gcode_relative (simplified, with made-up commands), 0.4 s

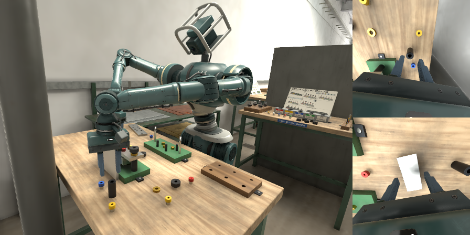R 409 -258 55, 1 0 -100, 27 -96 0, 66. L 628 145 95, -1 0 -100, 97 -26 -1, 36. Base. Camera 854 651 402, -68 -69 -25, -72 69 5

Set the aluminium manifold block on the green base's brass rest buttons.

T1 G91 G1 X0.1 Y0.0 Z-4.7
